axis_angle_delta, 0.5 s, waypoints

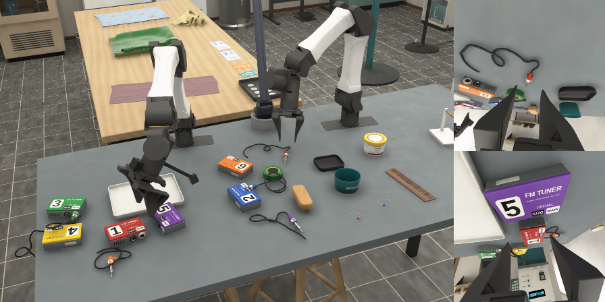R 490 -435 68, 25 -55 -80, 92 39 3, 75. L 209 27 55, 49 -19 -85, 36 93 -1, 45. Camera 1529 -363 831, -85 12 -51, 17 99 -4

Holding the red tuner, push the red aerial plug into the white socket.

right position: 2.7 -5.1 -0.3; rotation: 0.10 -0.17 -0.98 5.3
left position: 0.0 0.0 0.0
